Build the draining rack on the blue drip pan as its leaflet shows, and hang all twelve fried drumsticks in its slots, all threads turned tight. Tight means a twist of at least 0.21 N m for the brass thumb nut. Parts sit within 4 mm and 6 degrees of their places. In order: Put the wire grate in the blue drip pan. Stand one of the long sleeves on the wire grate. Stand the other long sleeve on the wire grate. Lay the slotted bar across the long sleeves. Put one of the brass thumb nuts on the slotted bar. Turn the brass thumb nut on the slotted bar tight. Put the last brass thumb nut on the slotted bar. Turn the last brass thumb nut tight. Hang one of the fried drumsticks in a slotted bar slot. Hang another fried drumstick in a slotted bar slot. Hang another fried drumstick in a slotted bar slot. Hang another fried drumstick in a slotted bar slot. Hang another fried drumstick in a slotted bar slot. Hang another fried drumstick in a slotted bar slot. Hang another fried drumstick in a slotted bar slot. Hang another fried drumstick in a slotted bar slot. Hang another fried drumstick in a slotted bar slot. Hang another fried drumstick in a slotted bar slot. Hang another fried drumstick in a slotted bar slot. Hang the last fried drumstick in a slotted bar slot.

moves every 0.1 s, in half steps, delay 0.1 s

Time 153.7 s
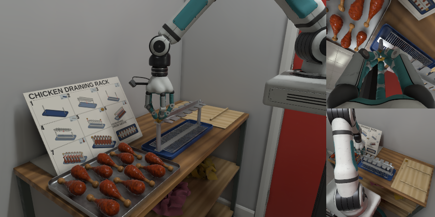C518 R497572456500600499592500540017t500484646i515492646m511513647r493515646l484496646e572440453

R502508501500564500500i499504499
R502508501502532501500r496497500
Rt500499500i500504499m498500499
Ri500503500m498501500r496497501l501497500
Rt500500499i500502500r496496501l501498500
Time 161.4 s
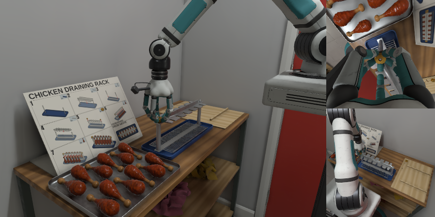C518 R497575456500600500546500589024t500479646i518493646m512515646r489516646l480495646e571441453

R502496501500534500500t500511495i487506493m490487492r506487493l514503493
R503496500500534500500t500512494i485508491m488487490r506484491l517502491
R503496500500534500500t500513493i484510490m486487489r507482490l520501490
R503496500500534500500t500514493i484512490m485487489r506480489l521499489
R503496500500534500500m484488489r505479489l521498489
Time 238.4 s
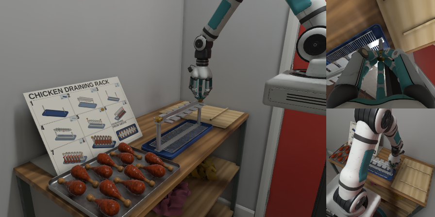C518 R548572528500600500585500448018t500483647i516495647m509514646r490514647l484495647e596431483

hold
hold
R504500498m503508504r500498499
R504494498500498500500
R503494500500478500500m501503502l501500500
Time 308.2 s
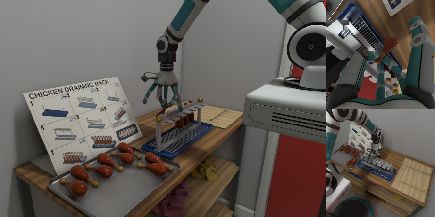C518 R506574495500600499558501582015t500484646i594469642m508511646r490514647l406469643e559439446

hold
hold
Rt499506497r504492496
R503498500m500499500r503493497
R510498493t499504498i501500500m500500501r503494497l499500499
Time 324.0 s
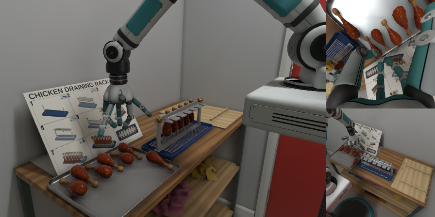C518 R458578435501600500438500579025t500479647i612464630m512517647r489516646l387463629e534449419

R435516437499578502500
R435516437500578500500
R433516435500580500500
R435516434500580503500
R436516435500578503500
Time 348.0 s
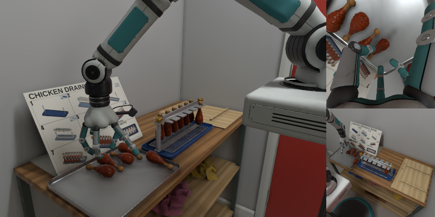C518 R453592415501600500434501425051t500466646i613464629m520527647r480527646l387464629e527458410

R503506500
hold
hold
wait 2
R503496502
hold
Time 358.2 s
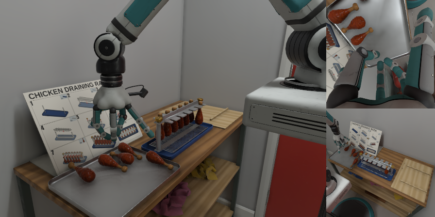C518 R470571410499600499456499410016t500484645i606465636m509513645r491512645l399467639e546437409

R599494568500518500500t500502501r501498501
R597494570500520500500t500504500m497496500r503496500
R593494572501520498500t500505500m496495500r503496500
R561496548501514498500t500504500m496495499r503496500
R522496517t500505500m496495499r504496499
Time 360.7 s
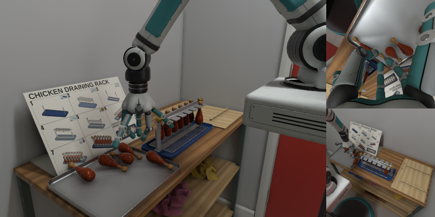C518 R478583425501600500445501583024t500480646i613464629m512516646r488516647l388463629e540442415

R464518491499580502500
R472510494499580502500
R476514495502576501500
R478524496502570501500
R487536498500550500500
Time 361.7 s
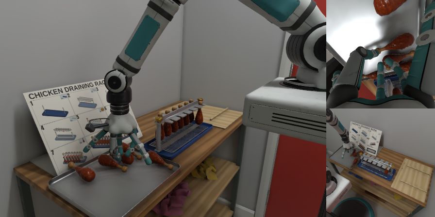C518 R467596423500600500532500595024t500480646i613464629m512516646r488516647l388463629e530454415

hold
R503502500
R504518498500504500500
R505534496500506500500
R504540498
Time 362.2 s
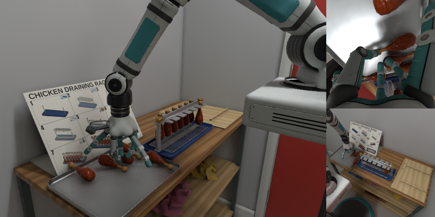C518 R467601422500600500535500594024t500480646i613464629m512516646r488516647l388463629e528456415

R503538500
R503530500
R504522501
R503512500m500501501
hold
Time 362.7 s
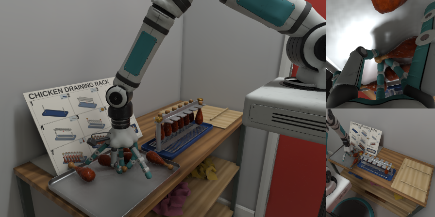C518 R467609422500600500535500594024t500480646i613464629m512516646r488516647l388463629e525462415

hold
Rm499500500
Rt500504500m497497500r502497500
Rt500505500m496495500r503496500
Rt500505500r503496500
Rt500500499m496495500r500500499
Rt500502499m499498499r501498499
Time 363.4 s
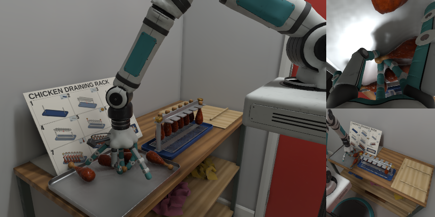C518 R467609422500600500535500594018t500483647i613464629m509513648r490515648l388463629e525462415

Rt500505497i498500502m498496497r503495497l500500501
Rt500508497i494502505m498496497r504494498l503501503
Rm498496497r504494497l506502505
Ri494502505l506502505
Ri494502505l506502505
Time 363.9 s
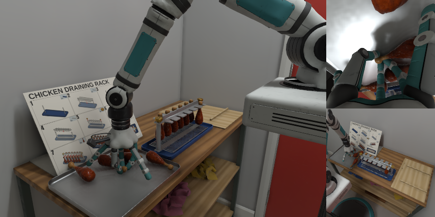C518 R467609422500600500535500594016t500484647i607465634m508512647r490514647l391464632e525462415

R502484501i494502505r502494497l506502505
R502462501i494502504l506502505
R496436505i495502504l506502504
R491418508i496501503l506502504
R486408509i496501502m500497499l506502504
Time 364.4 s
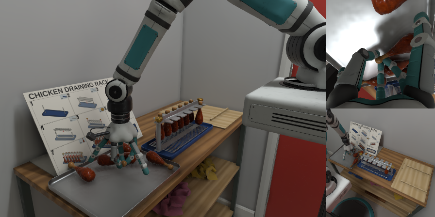C518 R466596423500600500535500594015t500484647i600468640m507511646r491514647l400467639e530454415

R484406511i499500500l506502503
R492402511500494500500
R506396515500486500500i498501501
R536400515500470500500i496501502m497498498l501501501
R569414514500452500500
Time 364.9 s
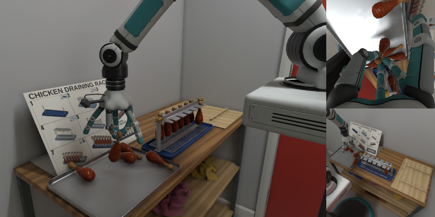C518 R465572426500600500527500596015t500484647i597468641m508510645r490514647l407469643e543439415

R592428514500442500500
R601438515501438498500
R603448522501434498500
R605458530500428497500m499499500
R602470541500426497500
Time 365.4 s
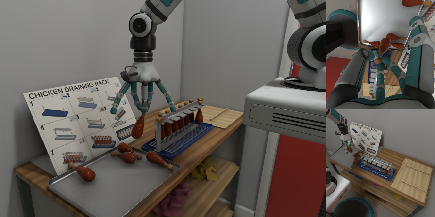C518 R490555431499600500470500595014t500484647i594469642m507509645r489514647l407470643e568424414

R600484550501426498500
R595496556500426500500
R589506564500428500500
R584516568501428498500
R579522571501428498500
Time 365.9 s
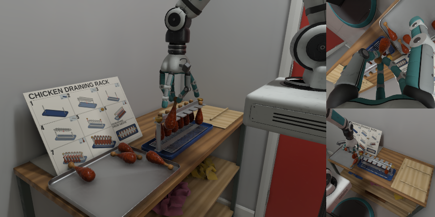C518 R516553446499600500415499553014t500484647i594469642m507509645r489514647l407470643e583420415

R577524575501428498500
R573526579501428498500
R567528580501430498500
R561530583501430498500
R556534586503428500500
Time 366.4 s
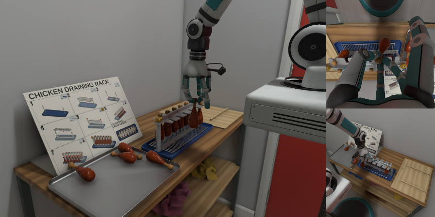C518 R535560467500600499401500488014t500484647i594469642m507509645r489514647l407470643e583421423

R549538591503426500500
R542538594501426498500
R536538592501430498500
R529536581502440501500
R512532561502458501500
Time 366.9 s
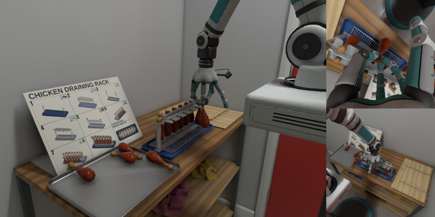C518 R547571493500600499434499425014t500484647i594469642m507509645r489514647l407470643e579427441

R501524538503476500500
R500512517
hold
R500498500
hold
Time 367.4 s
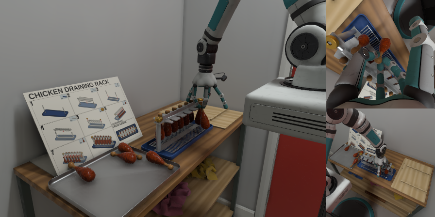C518 R547575498500600500442500419014t500484647i594469642m507509645r489514647l407470643e578430446

R500498500500500500500t499506497m499498499r504495497
Rt499505497
R496498502t499504498m500499499r503496498l499499499
R487498508t499504498i502500499l497499498
R482498511t499503498i504499498r502496498l495498497
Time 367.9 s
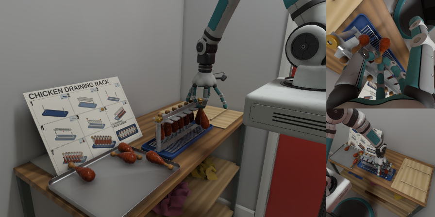C518 R545575499500600500442500419015t500484647i594469642m508509645r490514647l406469643e577431446

R480500513i505499497m500501500l494498497
R483502512i506498497r502497498l494498497
R487504510t500503499i505498497l495499497
R491504506i504499497m499500500
Ri504499497l497499498
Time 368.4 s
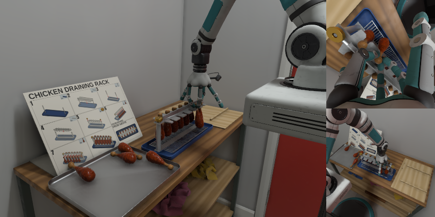C518 R540576502500600500442500419016t500484647i602467639m508510645r490515647l399467639e574433449

Ri503499498
Rl498499498
Ri501500499l497499497
Ri503499497
Rr501497499l499500499
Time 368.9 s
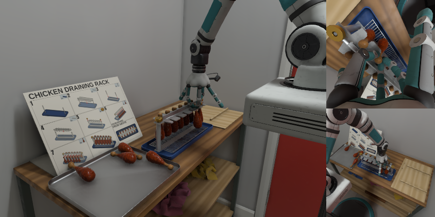C518 R540576502500600500442500419015t500484647i605466636m508510645r490515647l395466636e574433449

Ri500500499
R501498498
hold
hold
Rt500502499r501498499
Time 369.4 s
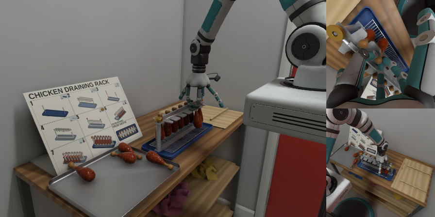C518 R540576502500600500442500419015t500484647i605466635m508510645r490515647l395466635e574433449

Rt500501500r500499500
Rt500499500m500501500r500501500
Rm501501500r499501500
Rt500499500r499501500
Rt500499500m502502500r499501500
Rt500496500m503504500r497504500
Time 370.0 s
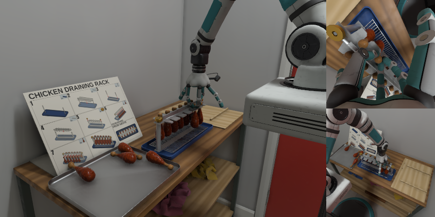C518 R540576502500600500442500419018t500482647i605466635m508511645r489516647l395466635e574433449

Rt500492499i503499498m505507500r495506499l497499498
Rt500488499i505498497m507510501r494508500l495498496
Rt500489499i505498496m508511501r494508500l494498495
Rt500491500i504499496m507510501r495507500
Rr495506500l497499497
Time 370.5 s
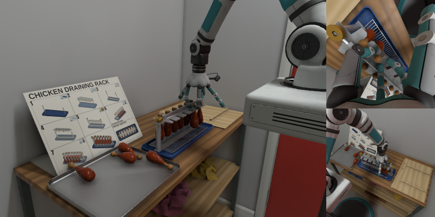C518 R540576502500600500442500419041t500470646i610464632m516522646r484523646l390464632e574433449

Rt500498500i504499496r495505500
R500500500i506498494
R500492500r495504501
R500472500i504499496r494504502
R494456491500508500500i504499496
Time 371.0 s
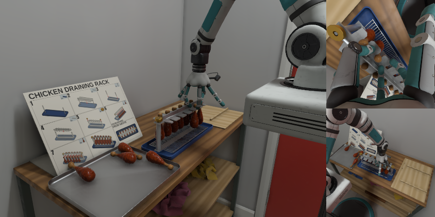C518 R540572502500600500441500419052t500467646i610465632m519527646r479529647l388464629e575432447

R475456466500530500500r499500501
R453468445500554500500r502498500
R439486432500568500500
R432500427500574500500i504498496
R432504427499576502500
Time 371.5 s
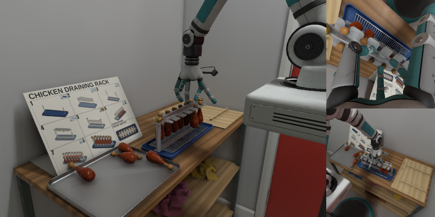C518 R527567488500600501410501456051t500467646i611464631m519527646r480528647l388464629e572428437

R432504427499576502500
R431502429499576502500i501500499
R430502430499576502500
R429502432499576502500
R427504433499576502500
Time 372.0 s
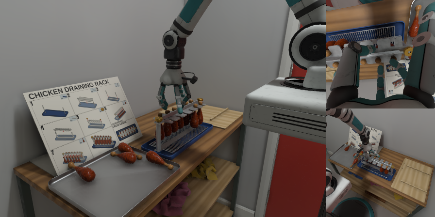C518 R505568466500600501406500534051t500467646i611464631m519527646r480527647l388464629e564429430

R429506435499578502500i502499498
R431510439499580502500
R433514443499580502500
R438518446499580502500i501500499
R441524451499580502500
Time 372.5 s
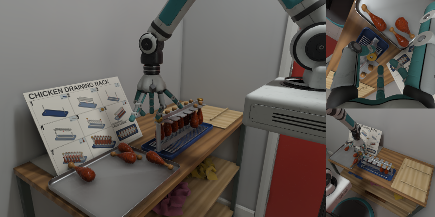C518 R487572451501600500448500585051t500467646i613463629m519527646r480527647l388464629e552435425

R445530457499580502500
R447534461499580502500
R450536463500578503500i502499498
R455544467502572501500
R461554471499562502500
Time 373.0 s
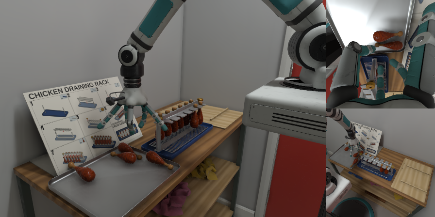C518 R471584439501600500525499597051t500467646i613463629m519527646r480527647l388464629e539445422

R476554482499540502500i500500499
R492546494499518502500
R500528500
hold
Ri500500501
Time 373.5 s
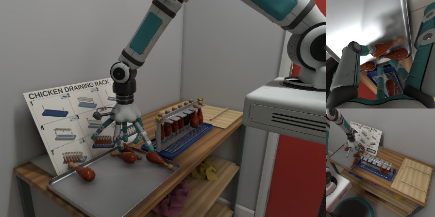C518 R469593437500600500537500593051t500467646i612464629m519527646r480527647l388464629e533452422

hold
Ri500500501
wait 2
Ri501500499
R503498502
hold
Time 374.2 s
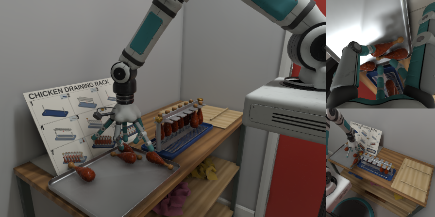C518 R469593437500600500537500593051t500467646i612464630m519527646r480527647l388464629e533452422

Ri502499498
R503498500
R503504500
R504522501502498501500i500500499
R504538501
R503542500
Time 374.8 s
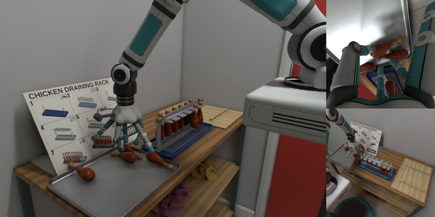C518 R469596438500600500536500593051t500467646i612464629m519527646r480527647l388464629e531455423

R502538501
R502530501i500500501
R502518501
R504508501i500500501
hold
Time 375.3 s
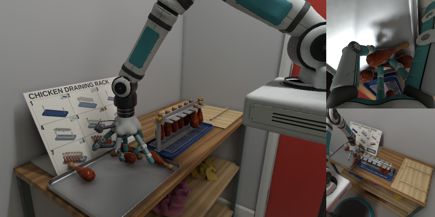C518 R469605438500600501536500593050t500467646i613463629m519525646r480527647l388464629e528459423

R504502501498500499500m501502501
hold
Ri501500499m501503501
hold
Rt500502500m498499500r502497500
Rt500505500m496495500r504495500
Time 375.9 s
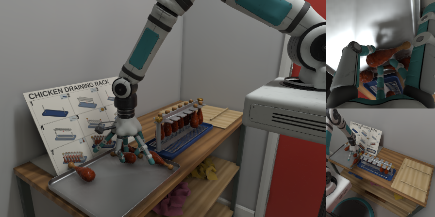C518 R469605438500600500536500593052t500467646i611464631m520527647r480527647l388464629e528460424

Rt500509501m494492500r506492500
Rt500510501i502499498m497496500r504496500
Rt500500499m499499499r501499499
Rt500502497i500500499m498497498r502497498l502501502
Ri498501502l504501504
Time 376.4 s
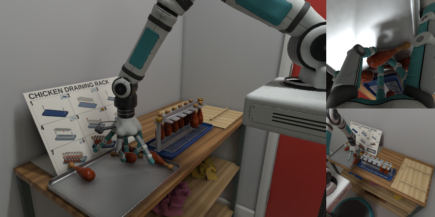C518 R469605438500600500536500593042t500471647i612464630m517524647r483523647l388464629e528460424

Rt500506498i496501503m497495498r503495498l505502505
R505496494i498501502m497496499l506502505
R514496481i498500501l504501503
R525496469i497501502
R530496463l503501502
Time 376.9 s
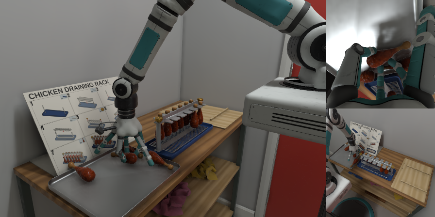C518 R471605435500600500536500593041t500471647i607465634m516523647r484523647l394466635e528458422

R533498459i496501503l504501503
R531498458
R530498460
R528496466
R521496476
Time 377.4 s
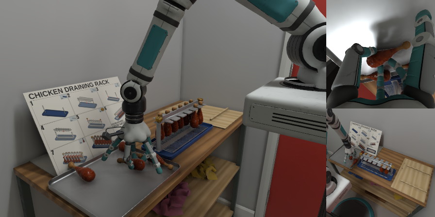C518 R479605424500600500536500593040t500472647i603466637m516523647r484523647l398467638e530454416

R511498488
hold
hold
Rt500504499i499500501r502496499
Rt500502500i499500500m499498500r501498500
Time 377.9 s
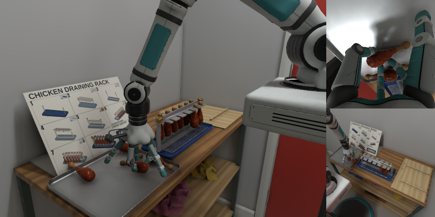C518 R481605422500600500536500593041t500471647i603466638m516523647r483523647l398467638e531453415

Rt500500499i500500499m500501500r500501500
Rt500500499i501500500
Rt500499499m501501499r499501499
Rt500499500m501501500
R503496500t500497500i499500500m502502500r498502500
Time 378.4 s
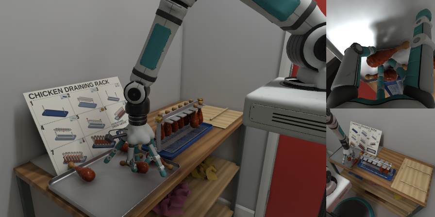C518 R481605422500600500536500593044t500470647i603466637m517524647r483524647l398467638e531453415

Rt500496500i499500500m503503500r498503500
Rt500497500m503503500r498503500l499500499
Rt500499500i503499498l494498495
Ri511497492m501501500l492497493
Ri512496490l491497493
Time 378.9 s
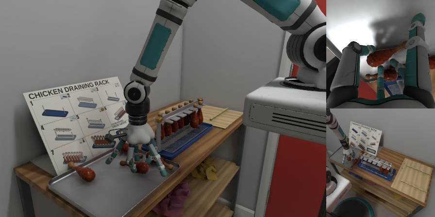C518 R481605422500600500536500593051t500466647i601467639m520527647r480527647l394466635e531453415

R502496501i508498494l494498495
R498484503i505499496l496499497
R494468505i504499497
R486458512500506500500i504499496l498500498
R477456518500514500500l499500499
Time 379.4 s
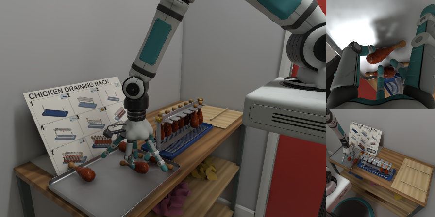C518 R479599423500600500538500593051t500466647i610465632m520527647r480527647l388464630e533450416

R464472525500528500500i504499496l499500499
R456494529500542500500i502499498l498499498
R459504529500542500500
R467502521500532500500i502499498
R483498512502518501500i504499496l499500499
